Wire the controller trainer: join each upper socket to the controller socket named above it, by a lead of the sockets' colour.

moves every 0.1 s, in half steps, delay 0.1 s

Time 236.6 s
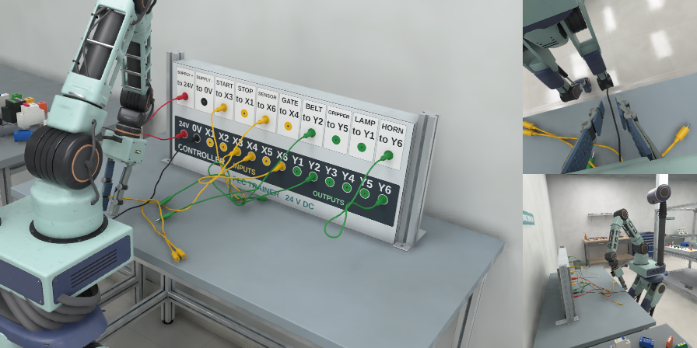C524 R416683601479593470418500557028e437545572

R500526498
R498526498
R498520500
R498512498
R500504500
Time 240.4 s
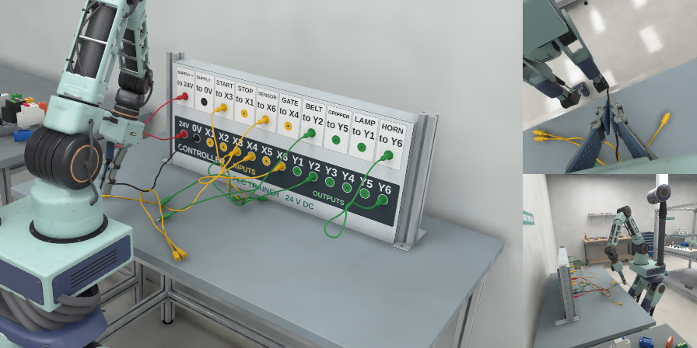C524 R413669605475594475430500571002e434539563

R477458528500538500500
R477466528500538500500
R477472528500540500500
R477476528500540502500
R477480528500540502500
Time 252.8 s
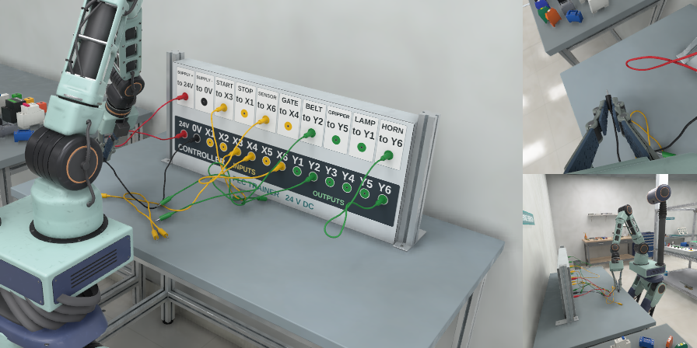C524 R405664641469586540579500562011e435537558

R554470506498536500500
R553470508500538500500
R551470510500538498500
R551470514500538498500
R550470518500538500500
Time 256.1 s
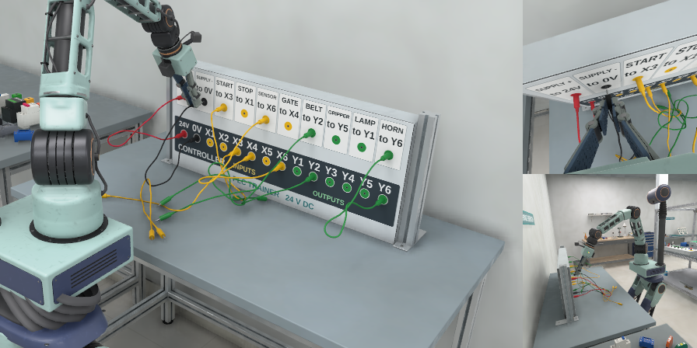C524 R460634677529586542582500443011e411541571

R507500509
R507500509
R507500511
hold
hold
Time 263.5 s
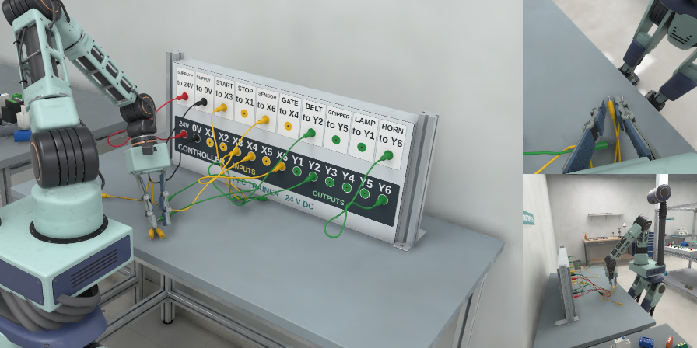C524 R449686593526586456414500449021e384561586

R516512480500502500500
R512520483500502500500
R507522491
R502518496
R500512502
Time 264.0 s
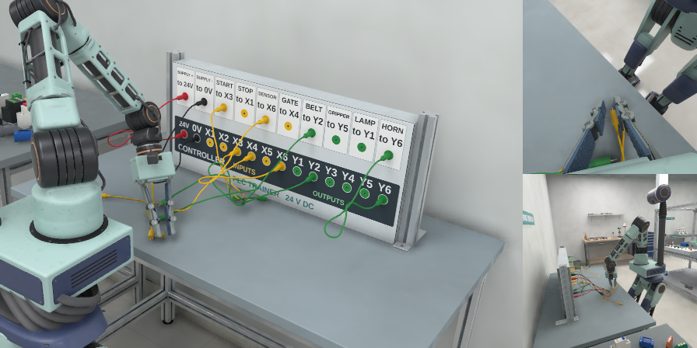C524 R453690589525586456413500450021e386563589

R498508504502500502500
R495504507
R493500511
R492500513
R492500513
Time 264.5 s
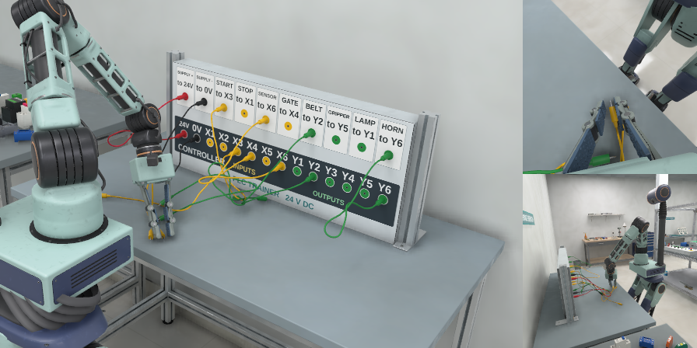C524 R452692591525587457413500450021e387564590

R492500515
R490500515
R490500513
R491500511
R491500511
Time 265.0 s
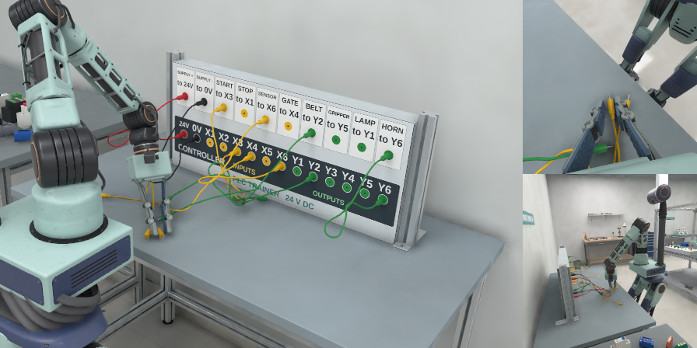C524 R449692594525587457413500450021e385565590

R493500509
R498502502
R503502494
hold
R502502496
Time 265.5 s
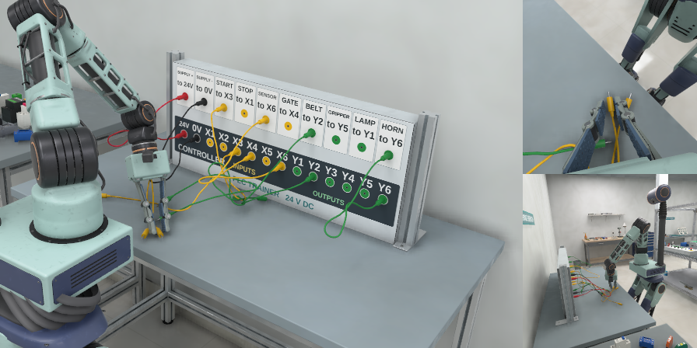C524 R448692595525587457413500450021e385565590

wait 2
R500500500
R498500502
R498500504
R496502504
hold
R498502502
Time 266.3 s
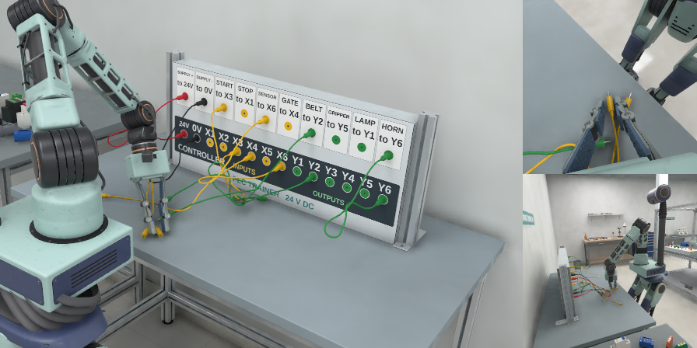C524 R448692596525587457413500450021e384565590

hold
hold
R500502502500500500479
hold
hold
hold
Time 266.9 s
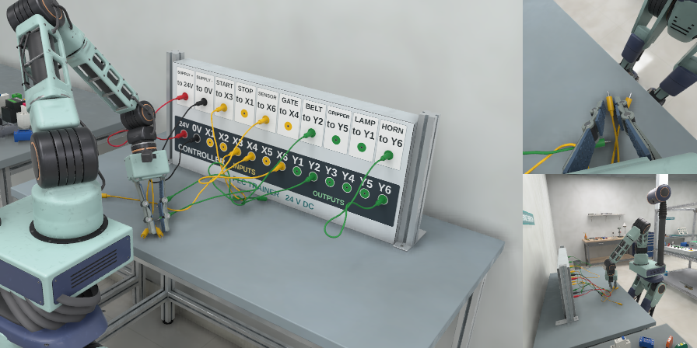C524 R448692596525586456413500450021e384566590

hold
hold
hold
hold
hold
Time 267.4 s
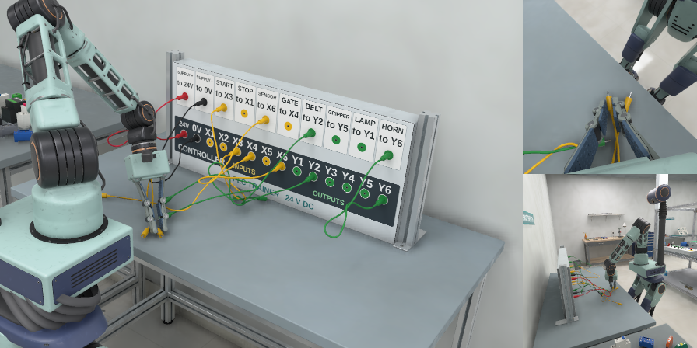C524 R448692596525587457413500450012e384566590

hold
Re512492499
Re530480499
Re543474497
R500500500e547474497
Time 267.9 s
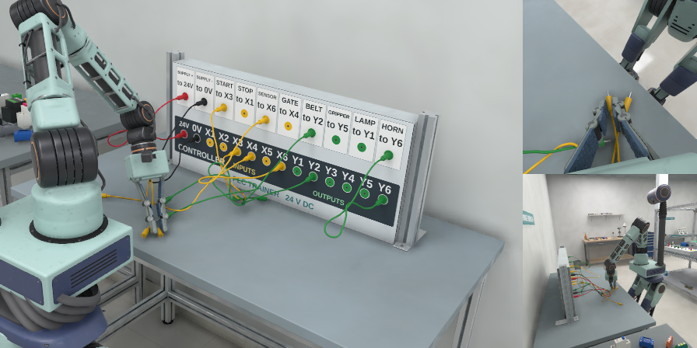C524 R448692596525586456413500450011e387564590

R498488500500496502500e534472488
R496466500500490502500e511464471
R492448499500480500500e491456455
R488442501500470500500e488448442
R486444502500464500500e489450440
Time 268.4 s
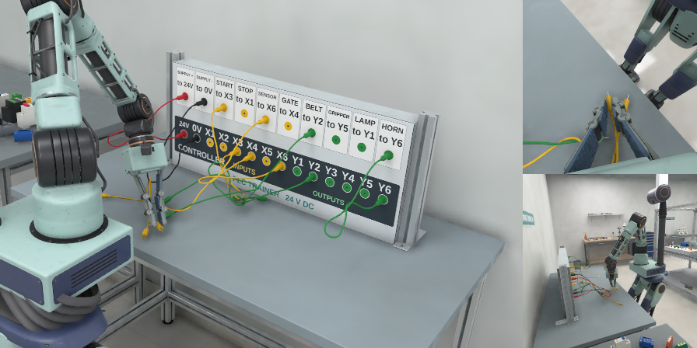C524 R447686596528587459418500443011e393555584

R486450502498462498500e489456440
R485458504498462498500e490464445
R485462504498460500500
R485464504498460500500
R485468506500462500500
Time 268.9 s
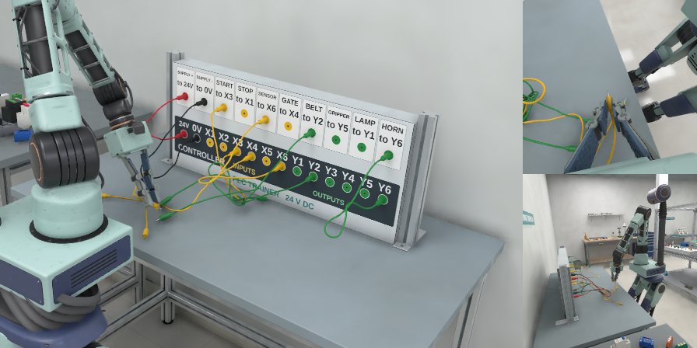C524 R443672597541587471443500418011e391543567

R485470506500462500500
R487472507500462500500
R487472509500462500500
R487474509500460500500
R489474509500460498500
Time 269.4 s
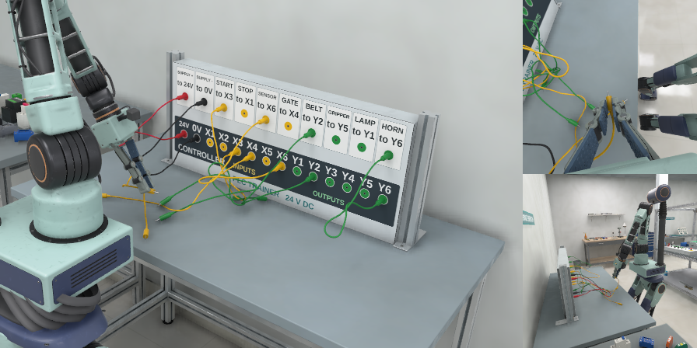C524 R439664599548587488476500403011e394535553

R491474511500462498500
R490476513498462500500
R490476515498462500500
R492478517500462500500
R494478519500460500500
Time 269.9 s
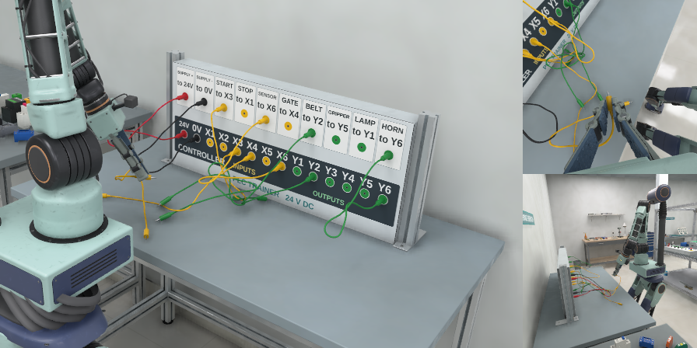C524 R436657602550586506513500401011e403530540

R496478522500460500500
R497480526500462500500
R501482530500462500500
R504484537502460500500
R511486544502460500500
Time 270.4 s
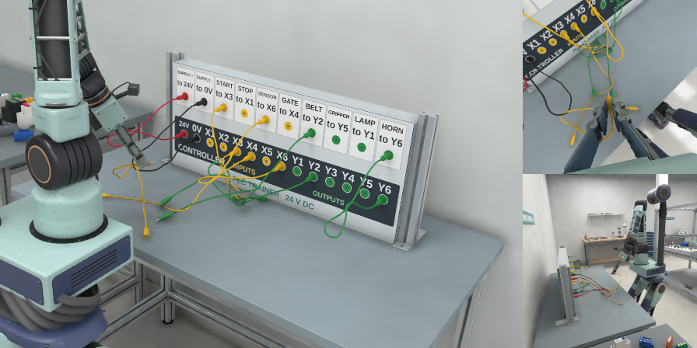C524 R435651609544587524548499412011e413528532

R516490556500460500500
R526496571500464500500
R536504587500468500500
R545510596502474500500
R551516598502480500500
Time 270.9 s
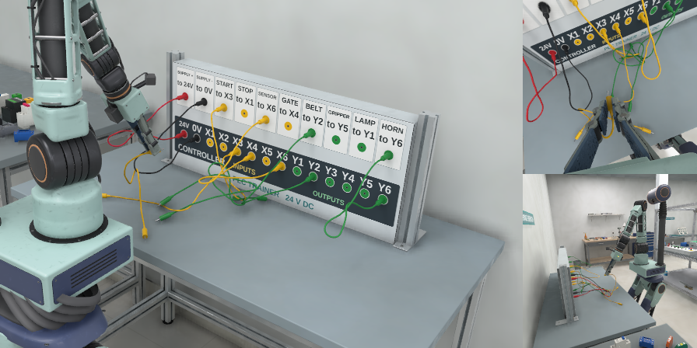C524 R440650625533587537575499434011e411528536

R551524596502488498500
R551532598502492500500
R547538598
R545542596502498500500
R542542591
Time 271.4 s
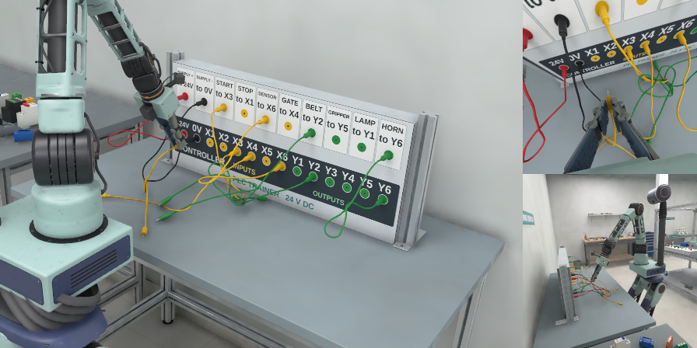C524 R454657652529587540582499442011e411536562

R537534581
R533524566
R525512547
R515506528
R507502511
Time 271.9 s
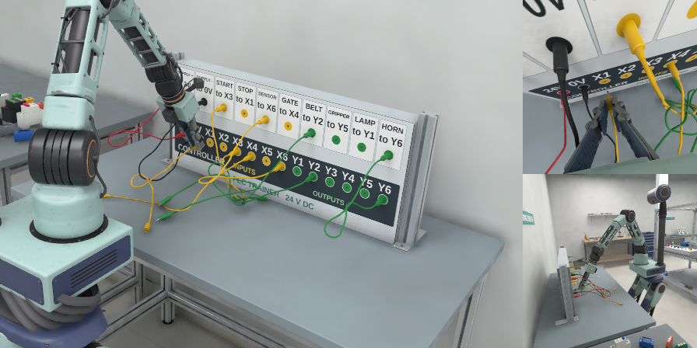C524 R464665671529586541582499443011e418547580

R502500504
hold
hold
hold
hold
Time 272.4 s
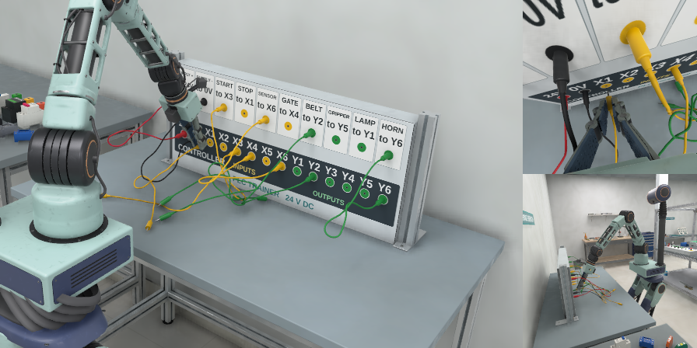C524 R465665673529586541582500443011e419548581

hold
hold
R502500502
R504498504
R505498507
R507500509
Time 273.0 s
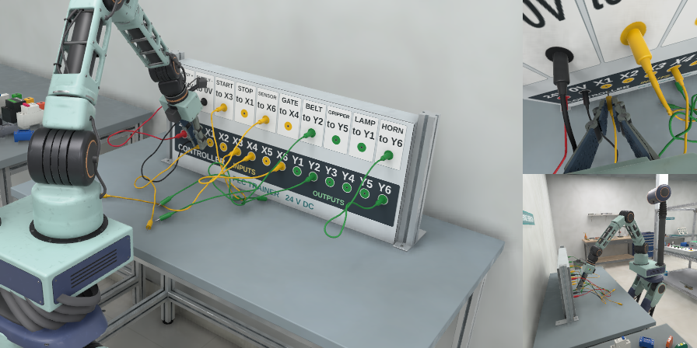C524 R465665673529586541582500443011e420548581

R507500511
R507500511
R507500509
R507500509
R507498509
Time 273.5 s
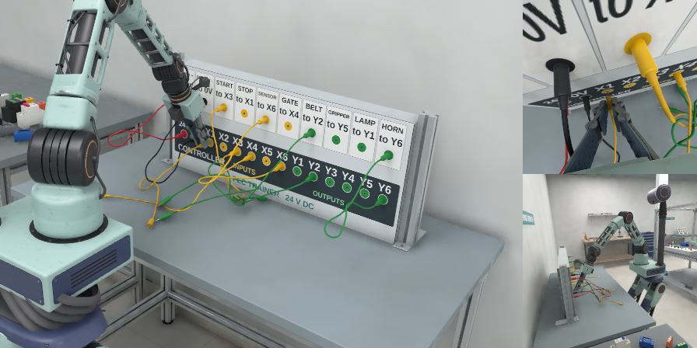C524 R467665676529586541582499443011e421550582

R507498509
R505500507502500500500
R500502500500500500500
hold
hold
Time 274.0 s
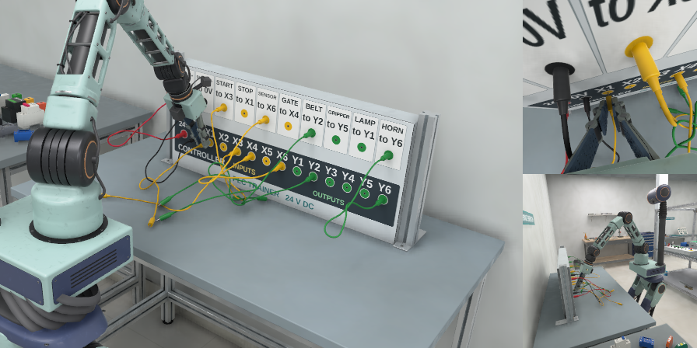C524 R467665676529587541582500443011e422550583

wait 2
R502500502
R505500509
R510500515
R514502520
R517502524
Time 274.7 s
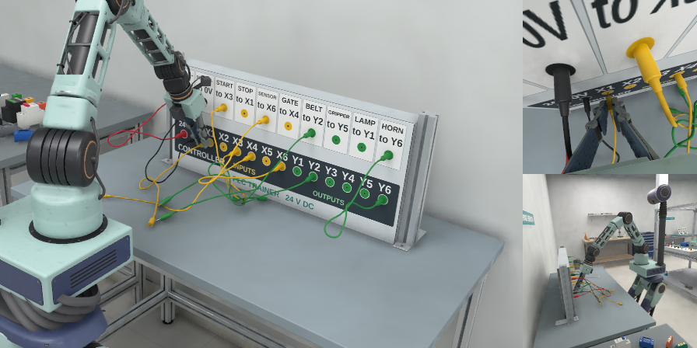C524 R467665677529587539582499443011e422551583

R516500522
R517500524502500498500
R519500526
R517500524504500498500
R512498515504500498500
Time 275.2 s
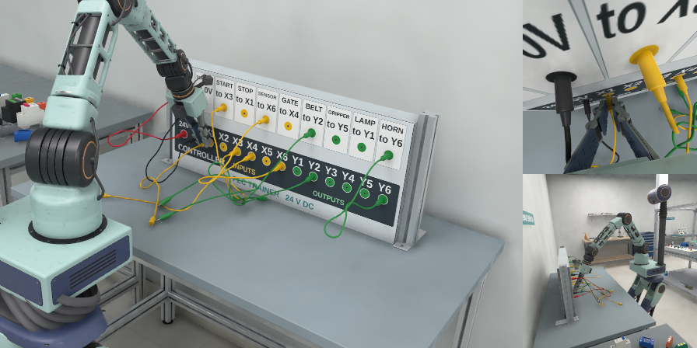C524 R468664678528588538582498443011e424552584

R507498509
hold
R507498509502500498500
hold
hold
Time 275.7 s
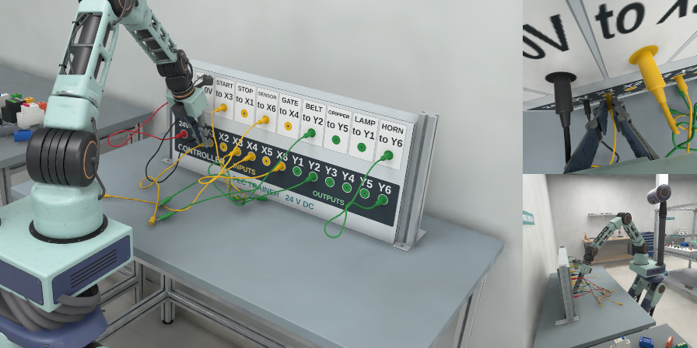C524 R468664678528588538582499443011e424552584

R509498509
R511498513
R514498516
R516498520
R517498524
R521498527
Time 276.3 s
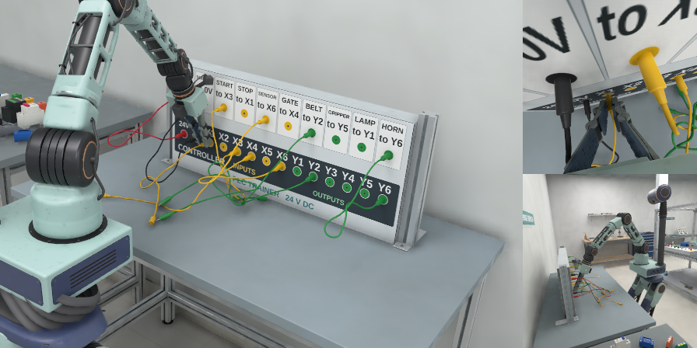C524 R468664678528589537582498443011e424552584

R523498531
R524498533
R526498535
R528496535506500497500
R525496531
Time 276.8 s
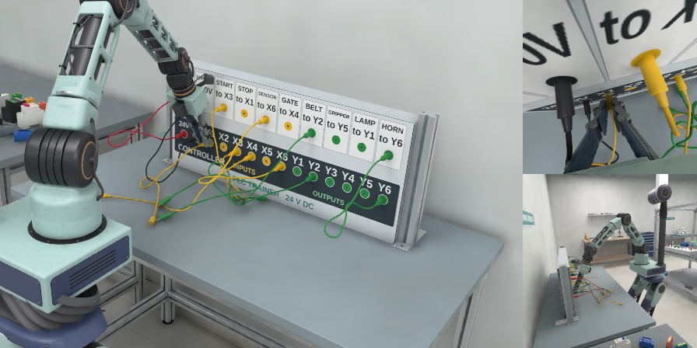C524 R468664678527590535582498442011e425553585

R516494518508500497500
R507494507508500497500
R507494505
hold
hold
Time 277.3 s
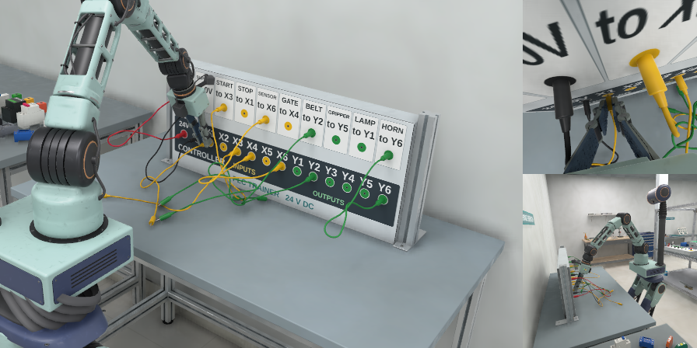C524 R468665678527589536582499442011e425552584

R500500500500500500500
hold
hold
hold
R500500500500500500510
R500500500500500500509
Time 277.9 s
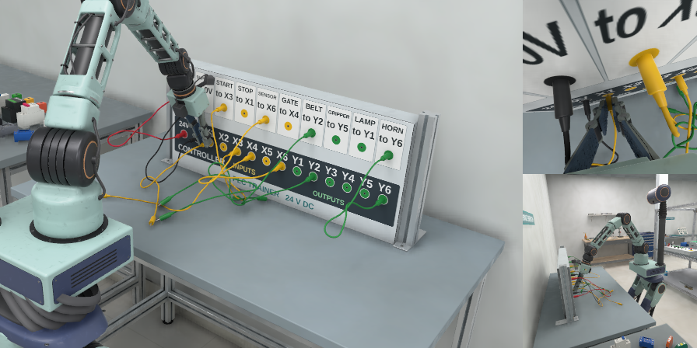C524 R468665678527589536582499442012e425552584

R500500500
hold
R498500498
R495500491502500498500
R490502485
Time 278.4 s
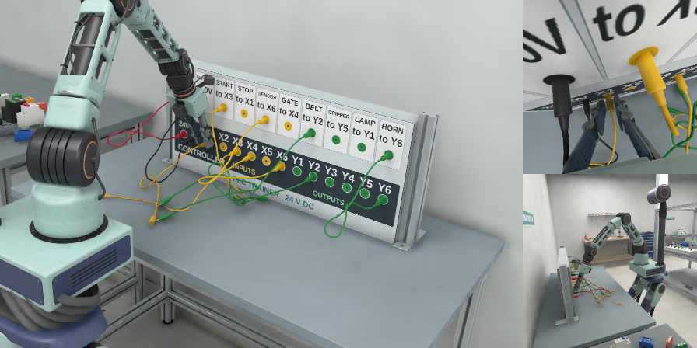C524 R468665677527589537582499442020e425552584

R485508476
R483512474
R486510480
R491504489
hold
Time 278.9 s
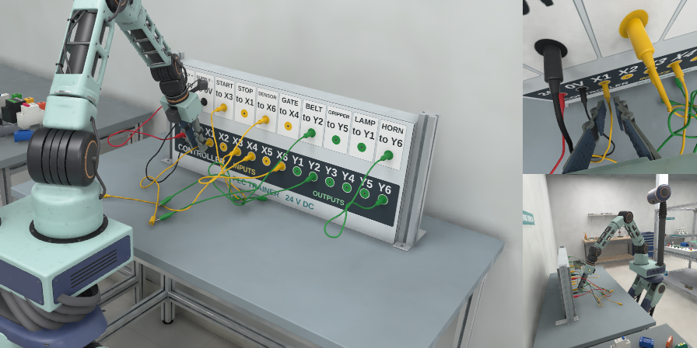C524 R464667672527589538582499442020e421549582

hold
hold
hold
R500500500500502500480
hold
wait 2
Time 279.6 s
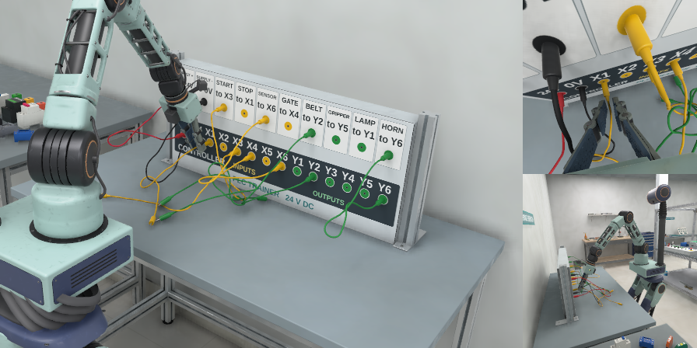C524 R464667671528589537581499442010e421549581

hold
hold
hold
hold
R502500502
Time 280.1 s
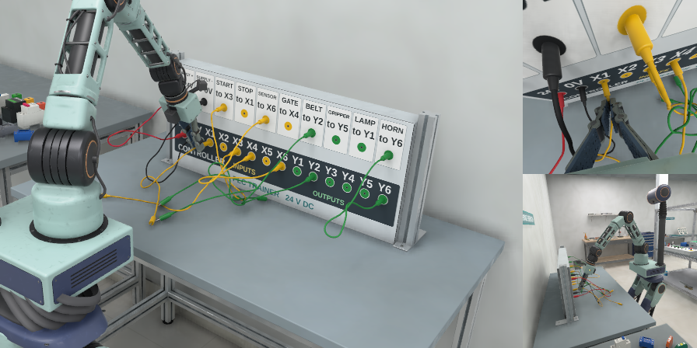C524 R464667672528589537581499442004e420549581

R505500507
R509500513
R512500517
R516500522502498498500
R519500526504498496500
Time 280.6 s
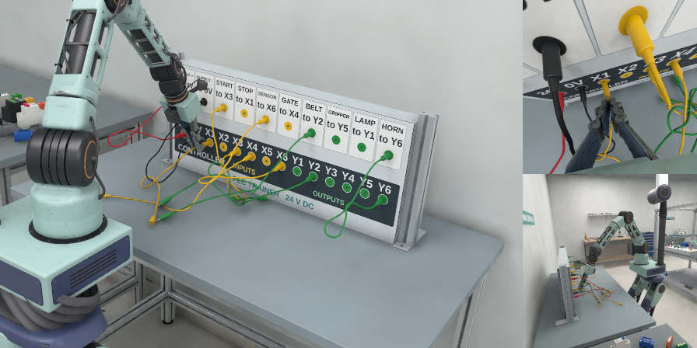C524 R464667672527589536581499442004e421550582

R523498531506500497500
R526496535509502495500
R528494537511502495500
R530492538511502493500
R523492527
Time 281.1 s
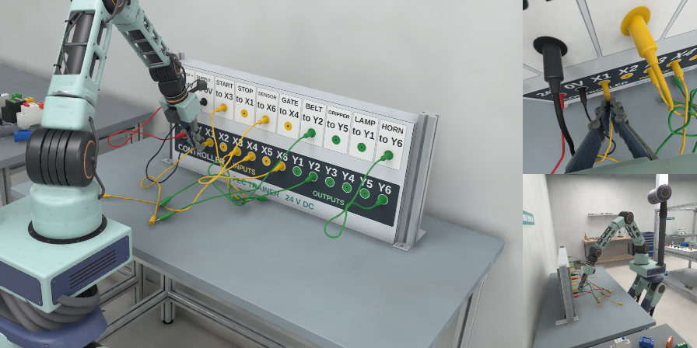C524 R464667672529589536581498441004e420550583

R514492516508502497500
R511492509
R511492509
R511492509504500496500
hold
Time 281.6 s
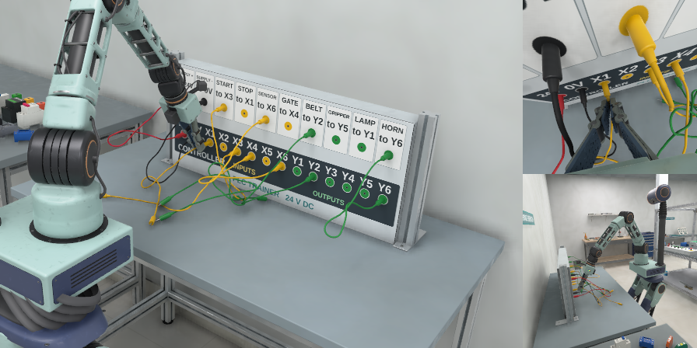C524 R464667672529588538581498441004e419550582

hold
R500500500500500500500
hold
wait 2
R500500500500500500522
hold
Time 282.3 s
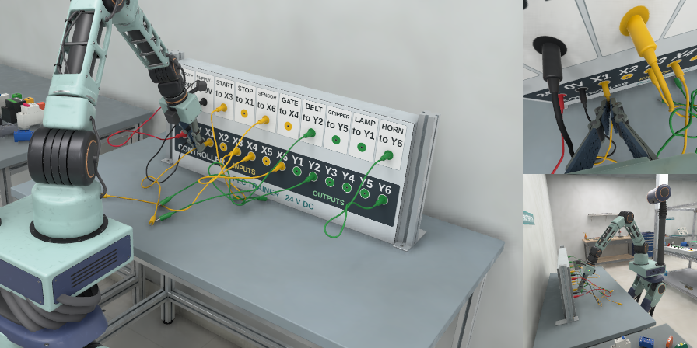C524 R465667672529588538581498441004e419550582

hold
hold
hold
hold
R500492498502502500500
R499470494504502498500
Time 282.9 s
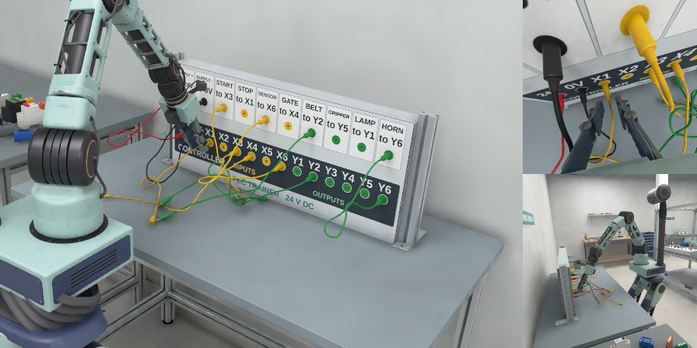C524 R464667672529588538581498441028e419550582

R492450485502506498500
R477448473496516504500
R472456467491528507500
R471472469491534507500
R473488471491536507500
